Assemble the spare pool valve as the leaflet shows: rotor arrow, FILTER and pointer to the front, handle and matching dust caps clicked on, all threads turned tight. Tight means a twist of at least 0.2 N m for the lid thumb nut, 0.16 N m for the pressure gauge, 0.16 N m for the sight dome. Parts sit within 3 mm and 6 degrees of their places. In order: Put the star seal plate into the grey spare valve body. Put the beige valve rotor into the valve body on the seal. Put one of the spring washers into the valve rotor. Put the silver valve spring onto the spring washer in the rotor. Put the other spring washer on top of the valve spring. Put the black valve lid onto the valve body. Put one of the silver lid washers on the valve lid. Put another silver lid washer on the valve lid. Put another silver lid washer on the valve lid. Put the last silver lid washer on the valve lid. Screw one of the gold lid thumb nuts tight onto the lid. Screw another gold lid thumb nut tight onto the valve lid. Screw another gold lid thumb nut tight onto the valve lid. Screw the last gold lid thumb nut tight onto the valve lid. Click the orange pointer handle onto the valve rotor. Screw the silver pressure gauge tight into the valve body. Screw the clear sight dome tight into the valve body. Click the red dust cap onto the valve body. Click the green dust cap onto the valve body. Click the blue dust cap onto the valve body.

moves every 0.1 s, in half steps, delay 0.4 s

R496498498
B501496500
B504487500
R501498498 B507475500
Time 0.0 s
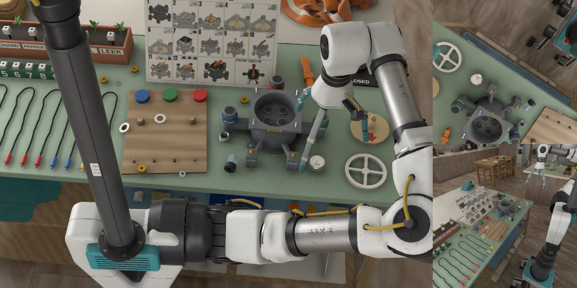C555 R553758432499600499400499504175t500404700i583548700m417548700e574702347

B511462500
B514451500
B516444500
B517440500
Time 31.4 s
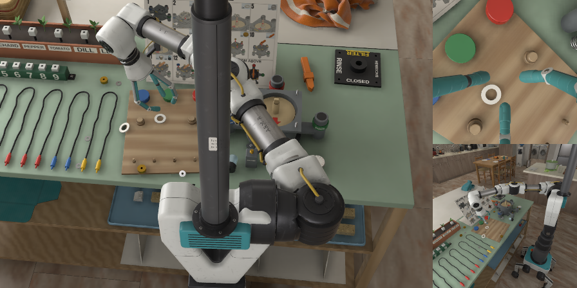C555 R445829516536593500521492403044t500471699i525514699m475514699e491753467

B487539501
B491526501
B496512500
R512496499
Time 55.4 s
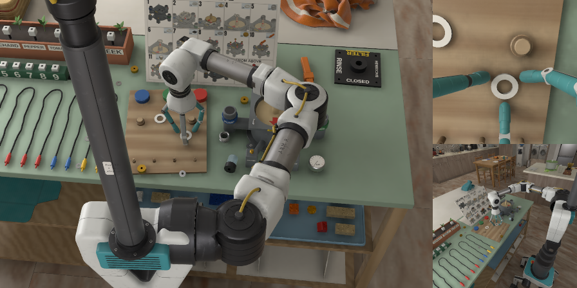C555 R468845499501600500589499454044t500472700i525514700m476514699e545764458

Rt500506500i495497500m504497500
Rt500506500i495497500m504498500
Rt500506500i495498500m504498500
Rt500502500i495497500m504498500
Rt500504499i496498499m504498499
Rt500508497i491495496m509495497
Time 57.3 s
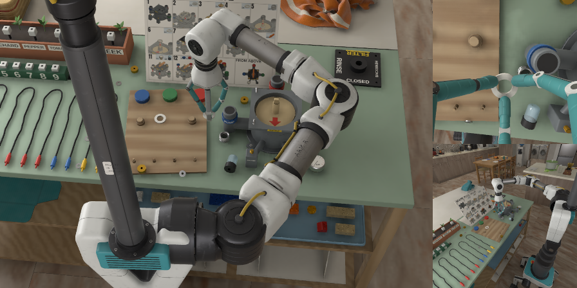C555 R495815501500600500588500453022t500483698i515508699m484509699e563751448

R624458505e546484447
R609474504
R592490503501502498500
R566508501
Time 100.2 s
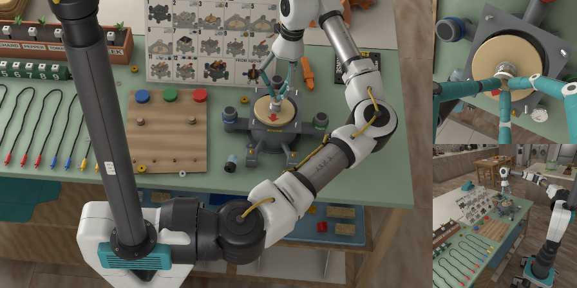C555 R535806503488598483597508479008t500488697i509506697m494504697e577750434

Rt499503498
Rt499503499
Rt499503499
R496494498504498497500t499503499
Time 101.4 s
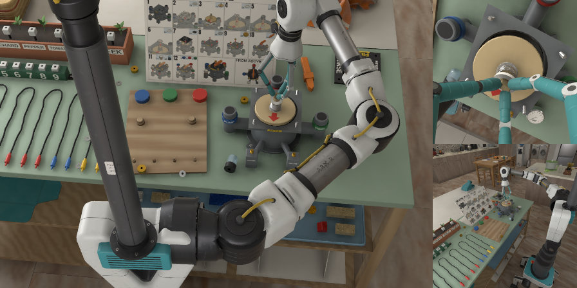C555 R535805503492599488599506484008t500488697i509506697m493504697e578749432

Rt499503499m509496496
Rt499503499
Rt499503499
R497498496503498499500t499503499
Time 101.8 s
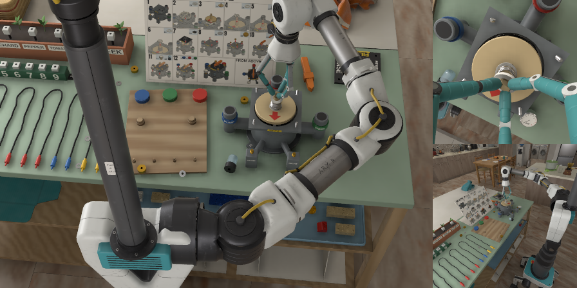C555 R535804504495600493599504488008t500488697i509506697m493504697e579749431

R496498494508496497500t499503499m510497496
R496502494t499503499
R498506495t499503499
R499510497t499503499i491497497
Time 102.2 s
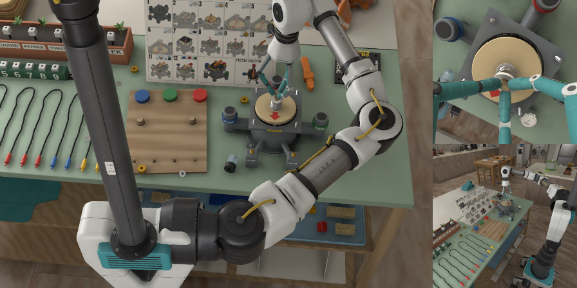C555 R535804504495600493599504488008t500488697i509506697m493504697e579749431

R498512499t499502499
R498510499t499502499
R496510498t499503499
R496510498t499503500
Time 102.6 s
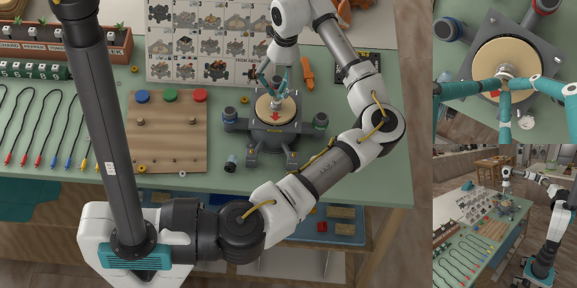C555 R535806503496600496599503490008t500488697i509506697m493505697e580750430

R497510496t499503500
R497510496t499503499
R499512497t499503499
R499512497t499503499
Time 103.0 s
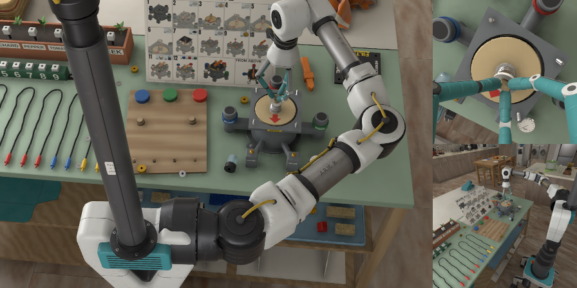C555 R535808504496600496599504490008t500488697i509506698m493505697e580751430

R498512499t499502499
R496506498t499502499
Rt499502499
R496496498t499502499
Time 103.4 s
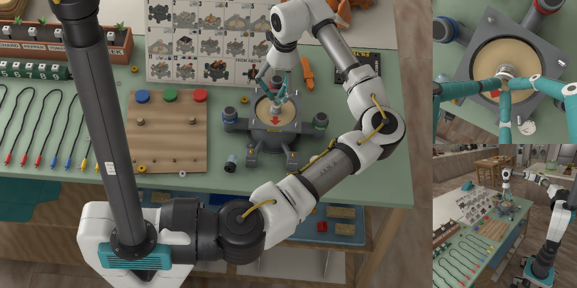C555 R535810503496600496599504490008t500488697i509506698m493505697e581752429

Rt499502500
Rt499502500
Rt499502500
Rt499503499
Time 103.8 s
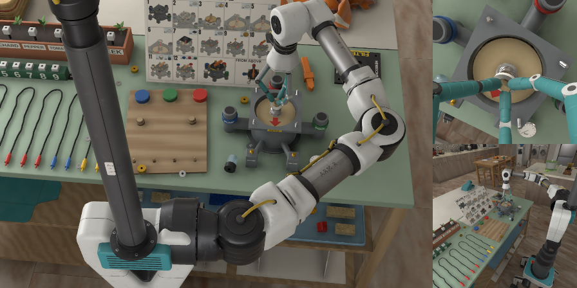C555 R535811503496600496599504490008t500488698i509506698m493505697e581752429

Rt499503499
Rt499502500i494498498m507498498
Rt500501500i498499499m502499499
Rt500499500i501500500m499500500
Rt500498500i501501500m499501500
Rt500497500i501501500m499501500
Rt500497500i502501500m498501500
Rt500493500i506504500m493504500
Rt500487501i512507501m486508501
Ri512506502m487507502
Rt500493501m491505501
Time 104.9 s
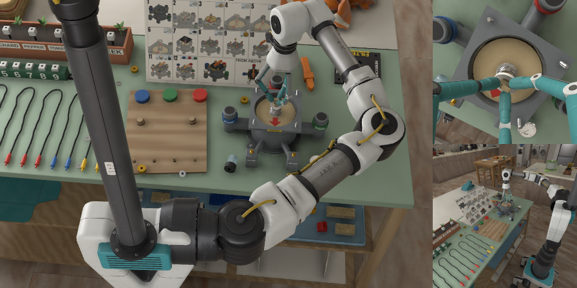C555 R535811504496600496599504490012t500486698i511507698m491506697e581752430

Rm496502501
Rm498501501
R497498496503500499500t500499501i501501500
R496498494512500495500m499500500
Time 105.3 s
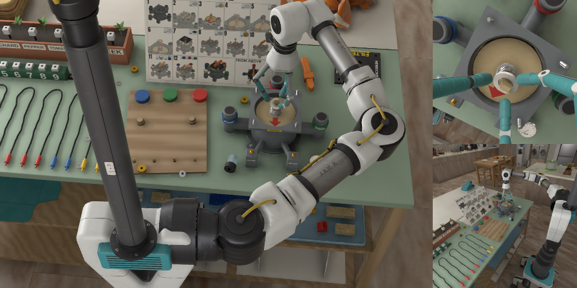C555 R535811504496600496599504490042t500472699i524514699m477514699e581752430

R495500493522500491500
R495500488535500488500
R495504488543500485500
R494508486546500482500
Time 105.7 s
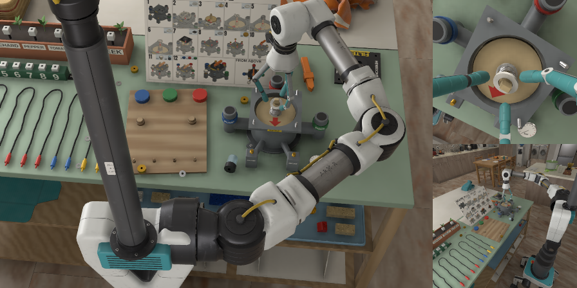C555 R535812504497600497599503490046t500471700i525515700m475515700e581752429

R492512485546500482500
R491514487543500485500
R493512488535500488500
R494508490523500493500
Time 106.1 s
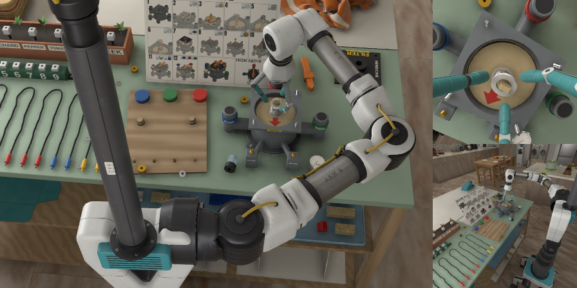C555 R535813503505598519599497490046t500471700i525515700m474515699e586752421

hold
hold
hold
Rt500502500i499499500
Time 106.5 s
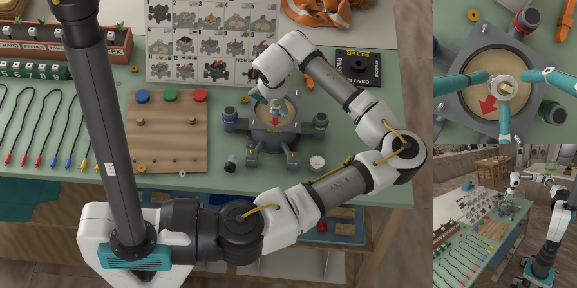C555 R534815503512591540599492488046t500471700i525515700m474515699e590753414

Rt500506500i496497500m504498500
Rt500506500
Rt500506500i495497500m504498500
Rt500506500i495498500m504498500
Rt500506500i495498500m504498500
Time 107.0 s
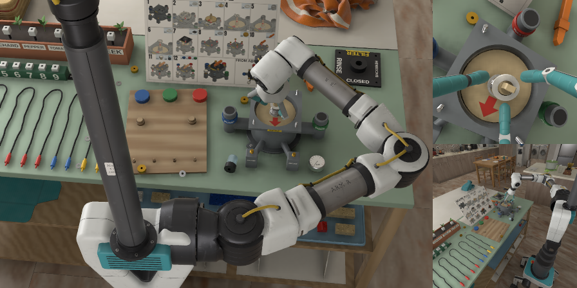C555 R534815503512590541599492488045t500472700i525515700m475515699e590754413

Rt500501499i500500499m504498500
Rt500504498i496497498m503498499
Rt500508497i490493496m508495497
Rt500509498i489494497m509494497
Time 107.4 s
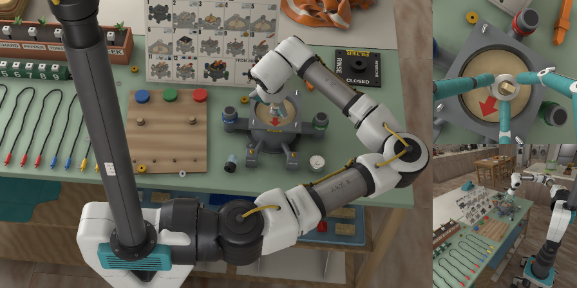C555 R534815503512591541599492488032t500479700i520512700m479512699e590754413

Rt500504500i497498500m504498499
R500496500493500501500t500504499i497499500m505497499
R500494504482500505500t500505498i496498499m507496498
R503494508470502507500t500506498i494498498
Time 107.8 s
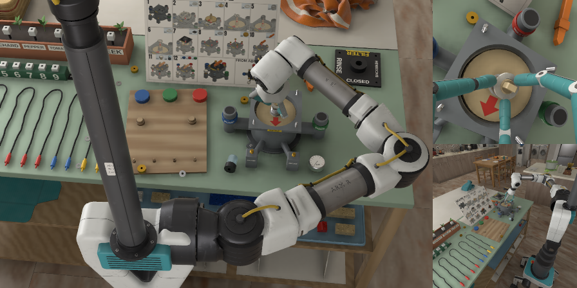C555 R534815503512591541599492488023t500483699i514508698m482510699e590754413

R502494510462502510500t500507498i494498498
R504494511458500513500t500508498i493497498m508495497
R504496511455500514500t500509497i493497497m510494496
R504498511461500512500t500509497i492496497m511494496
